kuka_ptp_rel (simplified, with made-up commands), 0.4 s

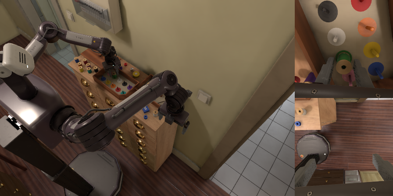R joints 7 140 -15 96 -78 49 91, 348 -529 279, 0 0 -100, 0 -100 0, 110. L joints 109 8 -123 76 -65 25 -139, 553 49 41, 0 0 -100, -89 45 0, 38. Torso joints 882. Base. Camera -35 -699 1087, 44 35 -83, 59 -81 -2

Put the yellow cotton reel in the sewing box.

R: PTP_REL {A1 0.06, A2 0.00, A3 -0.03, A4 0.04, A5 -0.01, A6 -0.01, A7 0.00}
L: PTP_REL {A1 1.14, A2 0.30, A3 0.33, A4 0.40, A5 -0.74, A6 0.77, A7 -0.17}
